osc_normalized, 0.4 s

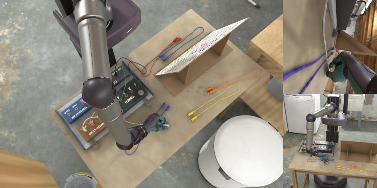R 488 7 0, 58 58 -57, -68 73 6, 0, tips 13 38 125, 15 59 127, 7 44 64, -10 41 57, -22 41 52. Base. Camera 696 -234 1149, -33 21 -92, 63 77 -5

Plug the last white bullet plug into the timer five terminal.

[-0.008, -0.002, 0.435, 0.000, 0.000, 0.000, 1.00, -0.005, -0.051, 0.020, -0.011, 0.060, 0.028, 0.000, 0.007, -0.008, -0.006, 0.008, -0.008, 0.000, 0.000, 0.000, 0.000, 0.000, 0.000]
